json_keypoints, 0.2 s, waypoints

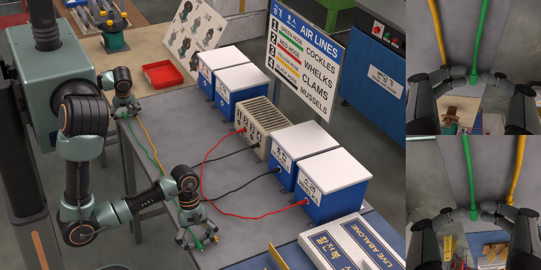R 328 -320 2, 5 -29 -95, 100 0 6, 22, tips 0 -20 129, 12 19 130, -12 19 131. L 332 413 3, 5 30 -95, -100 0 -5, 22, tips 0 20 129, 12 -19 130, -12 -19 130. Base. Camera -77 -1205 1202, 33 71 -62, 91 -42 0
{"right": {"points": [322.0, -284.3, 116.8, 307.3, -319.6, 1.0, 349.6, -319.5, 3.4], "thumb": [0.0, -20.5, 129.2], "index": [11.5, 18.8, 129.6], "middle": [-11.5, 19.2, 130.6]}, "left": {"points": [326.3, 377.0, 117.3, 311.2, 412.9, 1.8, 353.4, 412.7, 4.0], "thumb": [0.0, 20.4, 129.0], "index": [11.5, -19.0, 130.0], "middle": [-11.5, -19.0, 130.4]}, "base": [0.0, 0.0, 0.000]}

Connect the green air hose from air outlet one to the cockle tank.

{"right": {"points": [322.0, -284.0, 116.2, 312.0, -319.3, 0.8, 344.6, -319.2, 2.5], "thumb": [0.0, -14.4, 129.3], "index": [11.5, 14.8, 130.6], "middle": [-11.5, 14.2, 130.5]}, "left": {"points": [326.3, 377.3, 116.1, 315.2, 413.2, 0.9, 348.4, 413.1, 2.5], "thumb": [0.0, 15.4, 129.0], "index": [11.5, -15.0, 130.1], "middle": [-11.5, -14.0, 130.4]}, "base": [-0.1, 0.0, 0.000]}
